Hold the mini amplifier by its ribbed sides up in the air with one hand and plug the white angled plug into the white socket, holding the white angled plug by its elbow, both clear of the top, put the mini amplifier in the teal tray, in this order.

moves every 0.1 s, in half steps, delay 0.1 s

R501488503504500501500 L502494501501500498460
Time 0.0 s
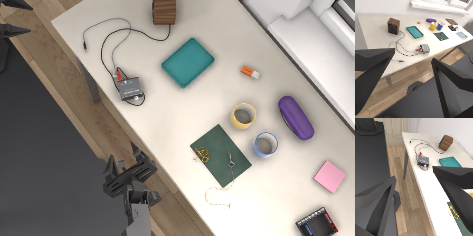C575 R486853321476556579585472545066 L417838410590544499498502400066

L504494499503502499460
R501488503 L513496500506504502463
L526510498513512511500
L546530496522520524500
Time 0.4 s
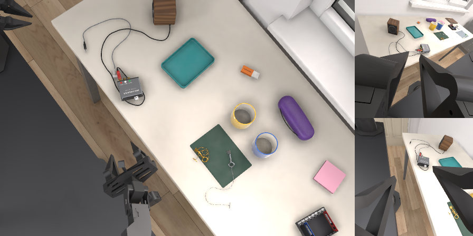C575 R486853321476556579585472545066 L418838410590545499497504400020

L563548493529530535500
L577562490532538542500
L586570488534546545500
L590574488532550544500
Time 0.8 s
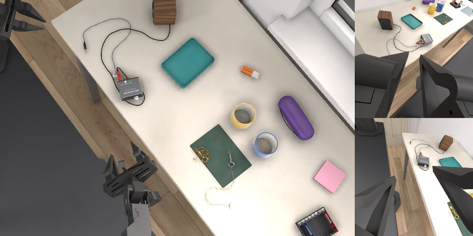C575 R486853321476556579585473545066 L427846410579560494479518404020

L591576486528556543500
L589574485525558540500
L590576483519562538500
L592578484515566537500
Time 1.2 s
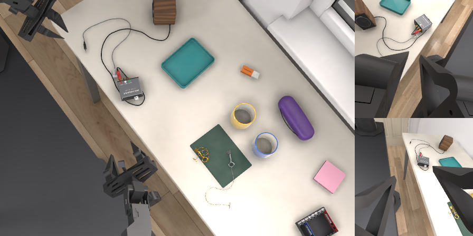C575 R486853321476556579585473545066 L440859408560579485447525419020

L592580482510568535500
L590582481505570531500
L590582481499570527500
L591580479494570523500
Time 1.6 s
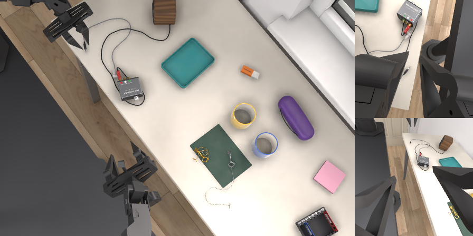C575 R486853321476556579585473545066 L453872406536589472417516446020

L590576483489568520500
L585572486486564518500
L571562490485554514500
L554546495487540508500
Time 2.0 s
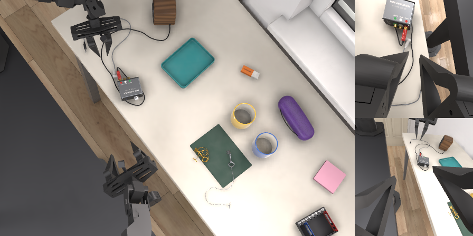C575 R486853321476556579585473545066 L466885403512590458402504480020

L537526497490526505500
L523510501
hold
hold
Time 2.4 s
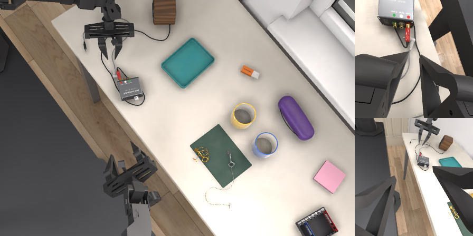C575 R486853321476556579585473545066 L471890402502588452400500495020

L507494504
L511498499503500497500
L513504498505500497500
L516518495509502497500
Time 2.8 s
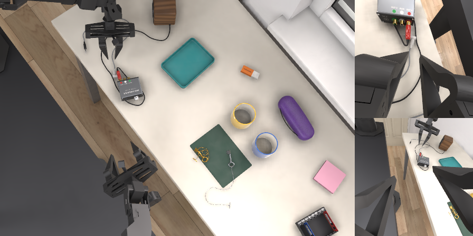C575 R486853321476556579585473545066 L471891403502588453400499495020

L517532493511504497500
L514544490511504497500
L508552490509504499500
L506544489
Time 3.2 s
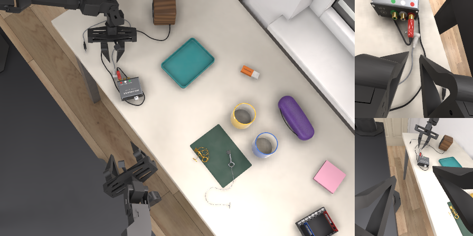C575 R486853321476556579585473545066 L472897402501590457400499497020

L501536490
L503524492
L502516494
L500516494
hold
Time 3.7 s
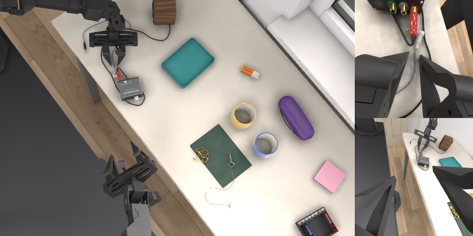C575 R486853321476556579585473545066 L473901401501591459400500497018

hold
L500516494500500500497
hold
L496516494499502502497
hold
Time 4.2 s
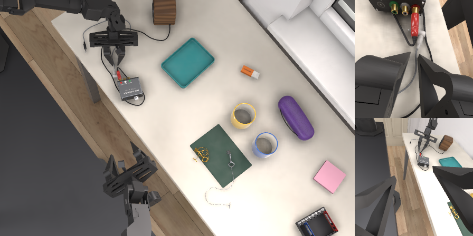C575 R486853321476556579585473545066 L474901401502591459400501497012

L494516494501502504497
hold
L492516493501502504497
hold
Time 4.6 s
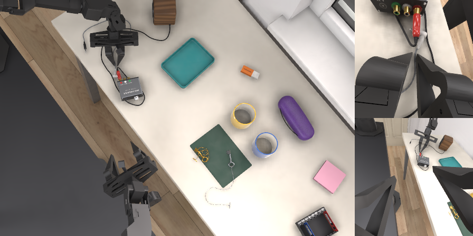C575 R486853321476556579585473545066 L474901401503591458400502497002

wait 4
L495492503502500501500
L500470513504500495500
L499464521
L497462528504500493500
L496460539
L494460542
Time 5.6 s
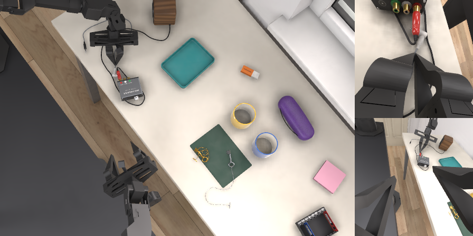C575 R486853321476556579585473545066 L473901402502591459400501497002

L494460542
L496462539
L498462531
L501462523
